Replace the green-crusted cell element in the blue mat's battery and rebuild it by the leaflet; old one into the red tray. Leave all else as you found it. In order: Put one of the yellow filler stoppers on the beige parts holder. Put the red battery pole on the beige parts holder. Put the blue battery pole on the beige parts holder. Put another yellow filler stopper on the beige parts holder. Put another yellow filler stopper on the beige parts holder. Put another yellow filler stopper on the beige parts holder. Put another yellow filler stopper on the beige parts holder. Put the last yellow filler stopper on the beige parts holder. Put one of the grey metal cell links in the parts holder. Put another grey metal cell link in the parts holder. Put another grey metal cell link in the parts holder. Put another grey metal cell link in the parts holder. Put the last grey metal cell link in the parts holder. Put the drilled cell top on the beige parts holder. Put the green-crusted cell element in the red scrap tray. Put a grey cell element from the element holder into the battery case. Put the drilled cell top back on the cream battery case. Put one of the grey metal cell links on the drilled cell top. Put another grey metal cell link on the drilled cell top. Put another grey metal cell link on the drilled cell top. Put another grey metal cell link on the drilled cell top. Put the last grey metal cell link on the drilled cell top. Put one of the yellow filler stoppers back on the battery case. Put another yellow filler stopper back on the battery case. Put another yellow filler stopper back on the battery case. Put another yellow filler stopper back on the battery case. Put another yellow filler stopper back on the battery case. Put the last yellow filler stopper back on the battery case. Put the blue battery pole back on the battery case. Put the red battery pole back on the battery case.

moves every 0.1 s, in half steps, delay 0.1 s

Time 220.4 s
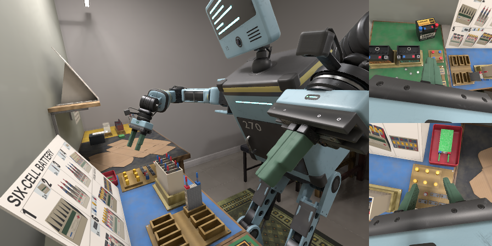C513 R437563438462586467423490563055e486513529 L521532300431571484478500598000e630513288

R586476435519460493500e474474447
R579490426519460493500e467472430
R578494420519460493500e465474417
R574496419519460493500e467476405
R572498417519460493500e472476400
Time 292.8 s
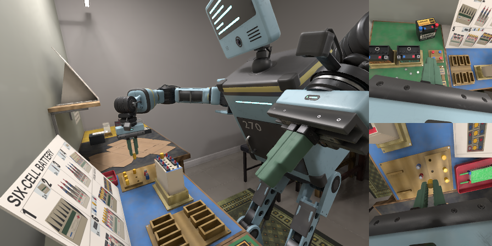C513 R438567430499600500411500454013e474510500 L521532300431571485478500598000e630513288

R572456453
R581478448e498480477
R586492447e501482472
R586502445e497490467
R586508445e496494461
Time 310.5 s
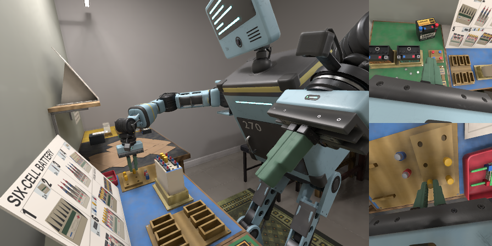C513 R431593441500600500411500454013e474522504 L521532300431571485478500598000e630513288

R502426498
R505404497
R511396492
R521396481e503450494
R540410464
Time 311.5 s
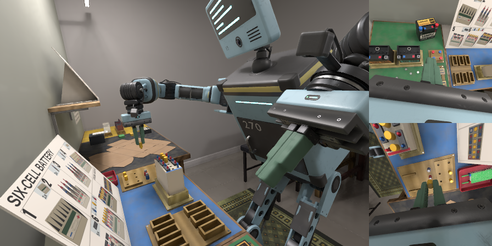C513 R450556424499600500411500454013e474505499 L521532300431571485478500598000e630513288

R583500424e495484442
R583502424e497484441
R581504426
R578510430
R555524450
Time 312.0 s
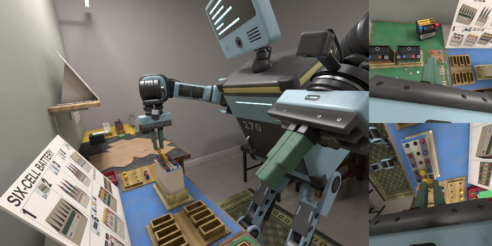C513 R472557404500600500411500454013e473502484 L521532300431571484478500598000e630513288

R531540473
R512530490
R502510498
R500500500500500500500
hold
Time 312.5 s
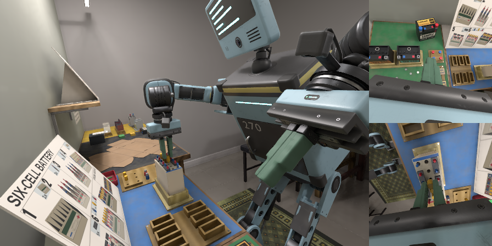C513 R478562399500600500411500454013e473504477 L521532300431571485478500598000e630513288

R500502500
R498508502
R498512502
R498512500
R500510500
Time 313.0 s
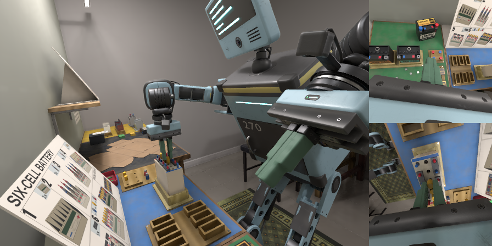C513 R478564399500600500411500454013e473505477 L521532300431571485478500598000e630513288

R500512500
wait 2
R500500500
R500490500
R500488500
hold
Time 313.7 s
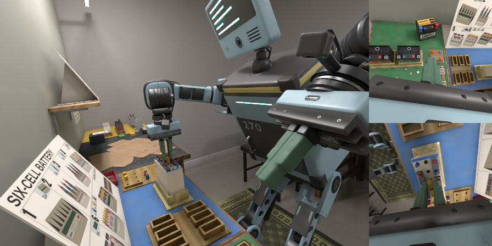C513 R478563399500600500411500454013e473505477 L521532300431571485478500598000e630513288

hold
hold
R496506499
R496512501
R498514502
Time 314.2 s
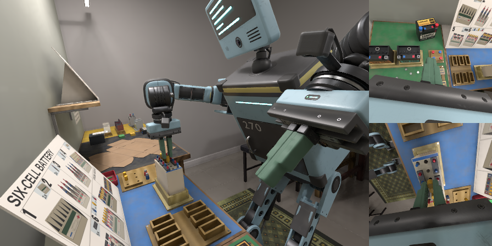C513 R478563399500600500411500454013e473505477 L521532300431571485478500598000e630513288

R498512500
hold
hold
hold
R500500500
R500490500
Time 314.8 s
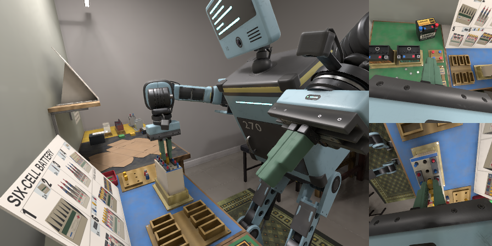C513 R478564399500600500411500454013e473505477 L521532300431571485478500598000e630513288

R500488500
hold
hold
hold
R500506498
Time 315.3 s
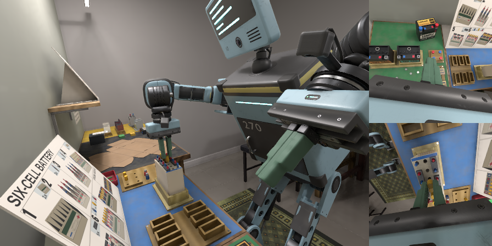C513 R478562399500600500411500454013e473505477 L521532300431571485478500598000e630513288

R503512496
R503514496
R500512498
R500508500
hold
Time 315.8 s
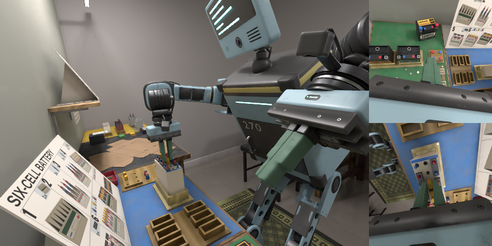C513 R478565399500600500411500454013e473506476 L521532300431571485478500598000e630513288

hold
R500500500500500500510
R500500500500500500506
hold
R500492500
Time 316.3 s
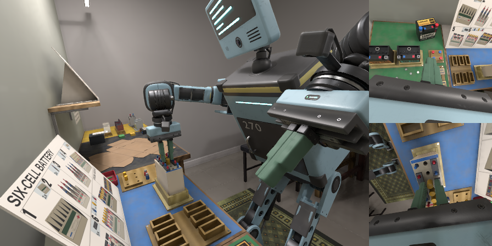C513 R478565399500600500411500454019e473506476 L521532300431571485478500598000e630513288

R500486500
R500488500
hold
hold
hold
R500500500500500500481
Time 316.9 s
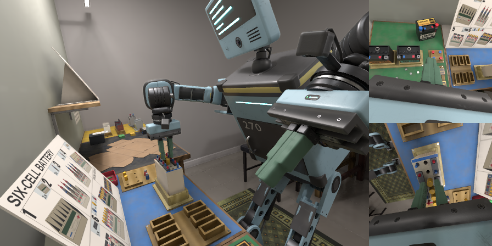C513 R478563399500600500411500454019e473505477 L521532300431571485478500598000e630513288

hold
hold
hold
R500504500
R502512500
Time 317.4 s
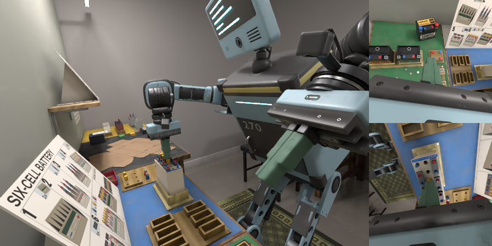C513 R478563399500600500411500454000e473505477 L521532300431571485478500598000e630513288

R502520502
R502524502e500502502
R502534502e499510496
R500544502e497520493
R500548502e497520495
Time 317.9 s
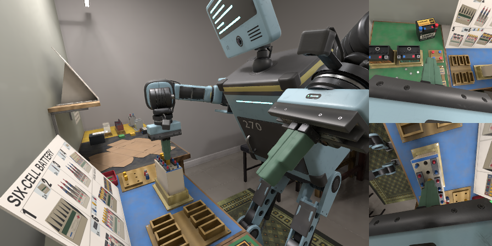C513 R478564399499600499411498454000e473505477 L522532301431571484478500598000e630512288

Re496522497
R502536502
R502516502
R502506502
R502504502
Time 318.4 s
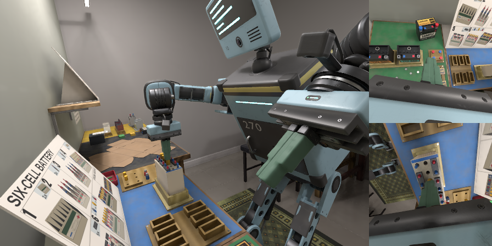C513 R478564399499600500411499454000e473505477 L521532300431571485478500598000e630513288

hold
hold
hold
R500498500500500500523
R495492503
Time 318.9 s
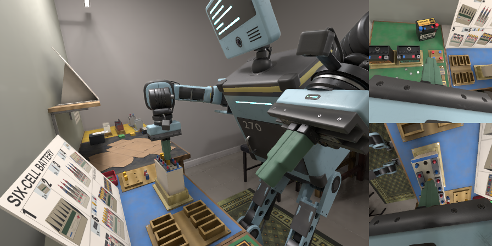C513 R478564399500600500411500454000e473505477 L521532300431571484478500598000e630513288

R473484516
R447484528
R426490541
R415498547
R411500548e499504530
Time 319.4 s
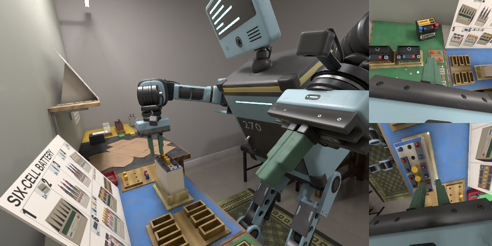C513 R466561406500600500411500454023e473505482 L521532300431571485478500598000e630513288

R411500548e501500529
R411500548500500500500
R411504548
R413514547
R418526543
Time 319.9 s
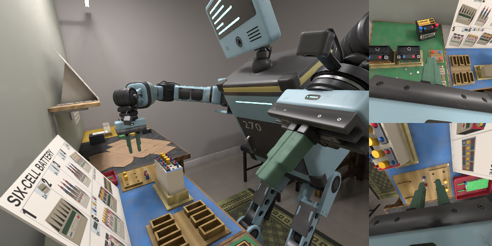C513 R441562418500600500411500454023e473507489 L521532300431571485478500598000e630513288

R429550539
R442570531
R460588520
R478594511
R491588505
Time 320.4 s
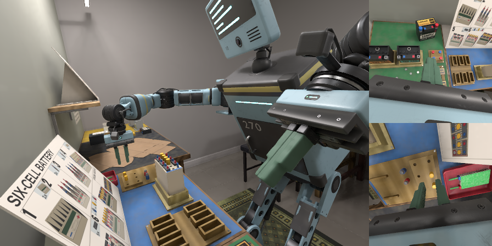C513 R426579426501600500411501454023e472515489 L521532300431571485478500598000e630513288

R498572502
R500550502
R500530502
hold
hold
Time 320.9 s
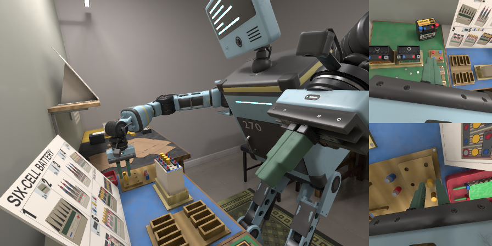C513 R425593427500600500411500454023e472524488 L521532300431571485478500598000e630513288

R500500498
hold
R500500500
hold
hold
R500498500
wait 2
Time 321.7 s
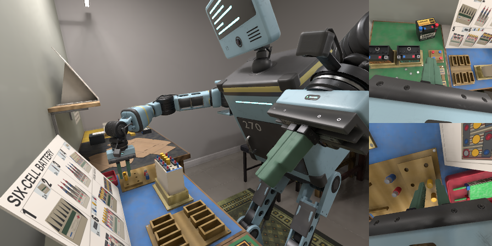C513 R425593427500600500411500454023e472524488 L521532300431571485478500598000e630513288

hold
R500500500500500500477
hold
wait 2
R500492500
R500474500e500480502
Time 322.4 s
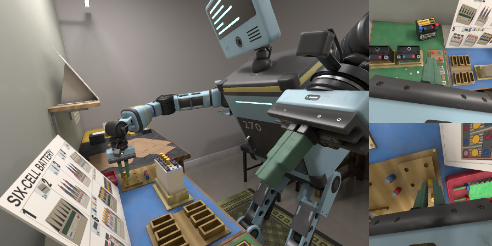C513 R425593427500600500411500454012e472524488 L521532300431571485478500598000e630513288

R500450500
R500424500
R507410497
R511404494
R522406487
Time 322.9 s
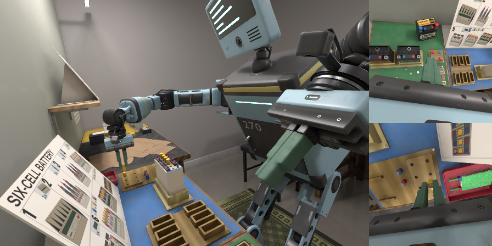C513 R426578427500600500411500454012e472516489 L521532300431571485478500598000e630513288

R538412478
R556430465
R570454457
R581474450e502478488
R583490449500500498500e501484484
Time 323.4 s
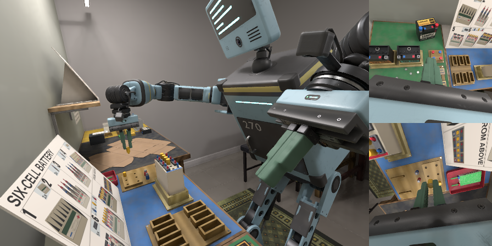C513 R440557418500600500411500454012e473505488 L521532300431571485478500598000e630513288

R585498449e502488478
R588502447e501492472
R586500447e501492468
R588500447e502490462
R586500447
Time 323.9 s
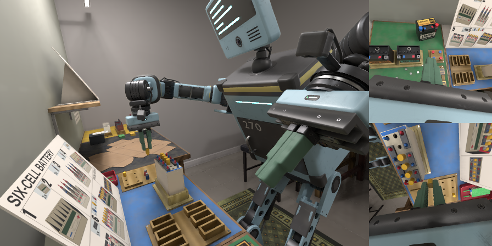C513 R461556406500600500411500454012e473503483 L521532300431571485478500598000e630513288

R585506449
R570522459
R540536476
R516534490500500500500
R505518497
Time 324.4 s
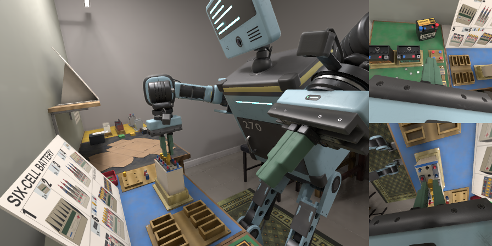C513 R480560394500600500411500454012e474503472 L521532300431571485478500598000e630513288

hold
hold
hold
R498506502
R498512502
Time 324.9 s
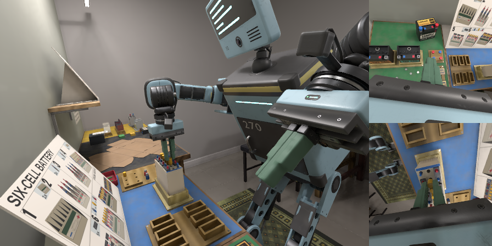C513 R481563394500600500411500454012e474504472 L521532300431571485478500598000e630513288

R500514500
R500510500
hold
R500502500
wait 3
R500500500500500500510
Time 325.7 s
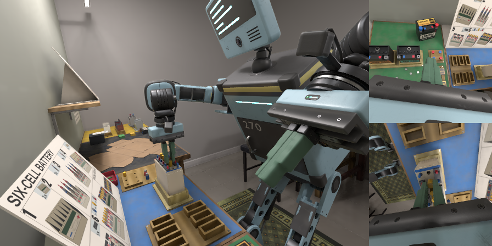C513 R481565394500600500411500454012e473505472 L521532300431571485478500598000e630513288

R500500500500500500507
hold
hold
hold
R500494500
R500486500
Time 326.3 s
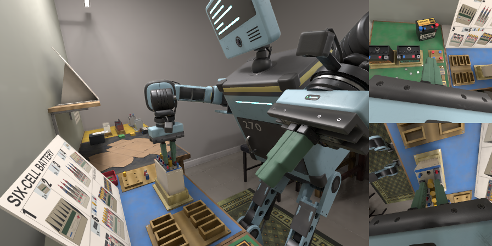C513 R481565394500600500411500454019e473505472 L521532300431571485478500598000e630513288

R500488500
hold
hold
R500500500500500500481
hold
hold
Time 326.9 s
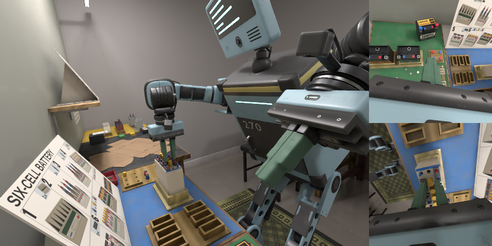C513 R481563394500600500411500454015e474504472 L521532300431571485478500598000e630513288

hold
R500502500
R500508498
R501516496
R500522498
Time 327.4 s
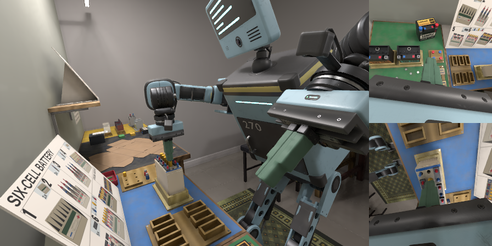C513 R481564394500600500411500454000e474505472 L521532300431571485478500598000e630513288

R500528500
R500538500
R500546500
hold
R500542500
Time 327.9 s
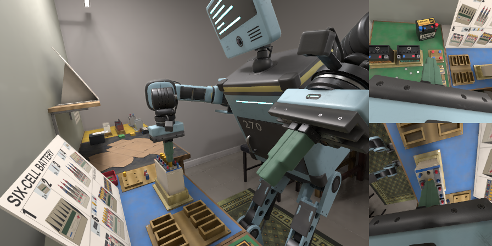C513 R481564394499600499411499454000e473505471 L522532301431571484478500598000e630513288

R500524500
R500508500
R500504498e500492500
R500504498e502496500
hold
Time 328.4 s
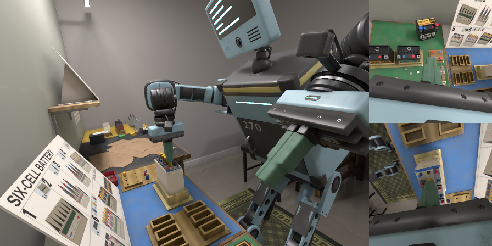C513 R481564394500600500411500454000e474504471 L521532300431571485478500598000e630513288

hold
R500502502500500500523
R500496502
R495490503
R473484518
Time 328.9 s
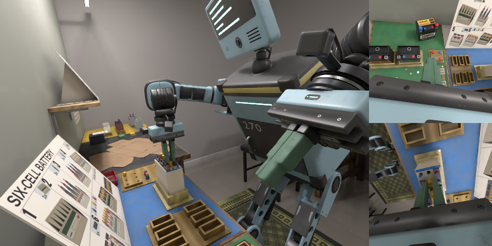C513 R481564394500600500411500454019e474504471 L521532300431571485478500598000e630513288

R449486536
R429490549
R420496556
R415500559
R415502561e500504547
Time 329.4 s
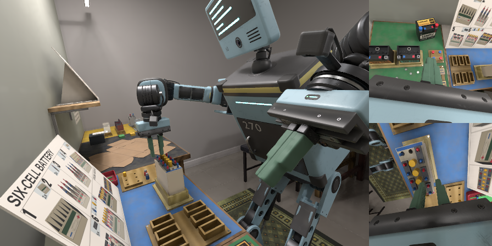C513 R466561404500600500411500454023e473505481 L521532300431571485478500598000e630513288

R415502561e501504541
R415500559500500500500e502504535
R417502559
R418500557
R417510559
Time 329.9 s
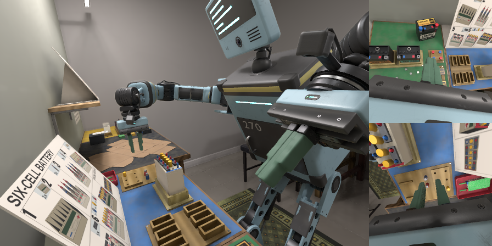C513 R443561420500600500411500454023e473506492 L521532300431571485478500598000e630513288

R420522556
R431546548
R443570539
R461588528
R475596516
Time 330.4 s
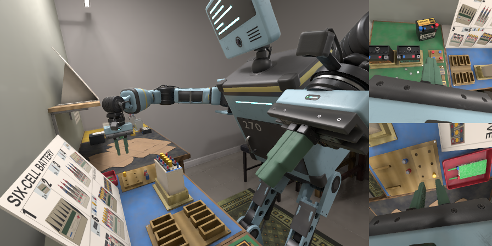C513 R424570433501600501411501454023e472513493 L521532300431571485478500598000e630513288

R489590506
R496576501
R500550500e501516496
R500530500
R500510498
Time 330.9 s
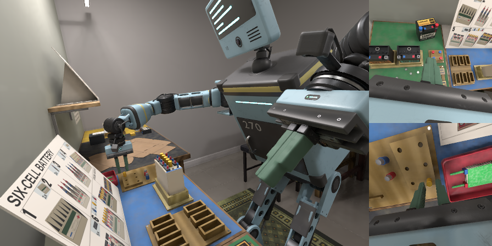C513 R420592436501600501411501454023e472523492 L521532300431571485478500598000e630513288

hold
hold
hold
R502500502
R504500503
R504500503
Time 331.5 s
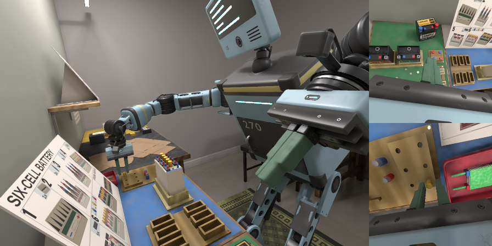C513 R421593436500600500411500454023e472523492 L521532300431571485478500598000e630513288

hold
hold
hold
R500500500500500500477
hold
hold
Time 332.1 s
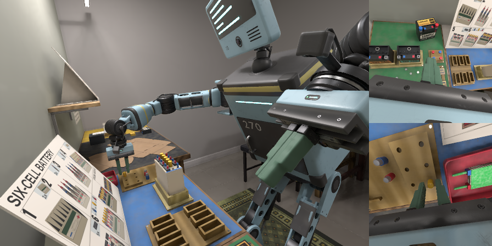C513 R421593436500600500411500454016e472523492 L521532300431571485478500598000e630513288

hold
R500490500
R500474500
R500448500
R500424500
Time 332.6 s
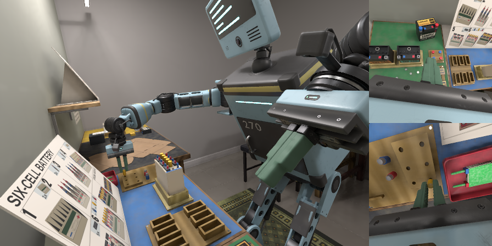C513 R421589436500600500411500454012e472522493 L521532300431571485478500598000e630513288

R505406497
R511402492
R523404482
R539414472
R555432458
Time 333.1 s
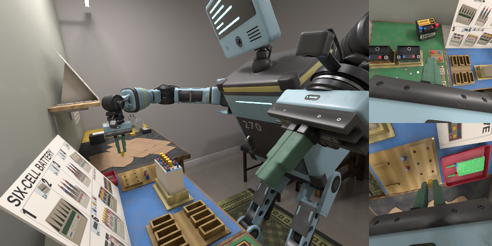C513 R424564433500600500411500454012e473511494 L521532300431571485478500598000e630513288

R567458448e503470492
R577478440
R581492438
R581498436
R581500436
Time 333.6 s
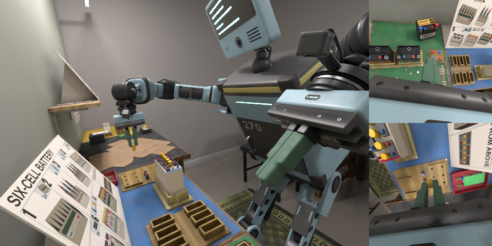C513 R444556419500600501411500454012e473504491 L521532300431571485478500598000e630513288

R583500437
R581500436e501490458
R581500436e503486456
R581500436e504490452
R581504436e505494444
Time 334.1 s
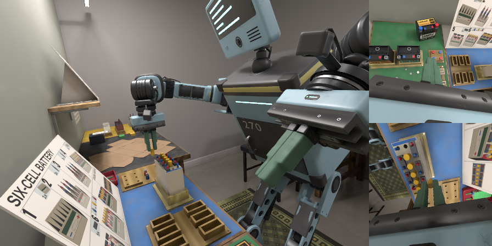C513 R467556402500600500411500454012e473502481 L521532300431571484478500598000e630513288

R579508440e508494440
R565518450
R539534470
R516534488
R505518497
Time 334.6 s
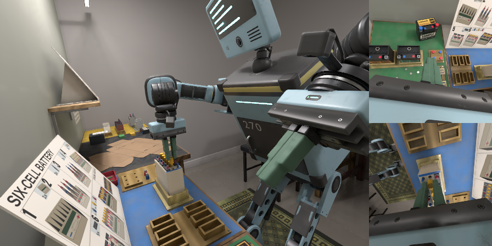C513 R483561389500600501411500454012e475502467 L521532300431571485478500598000e630513288

hold
hold
hold
R498506502
R498512500
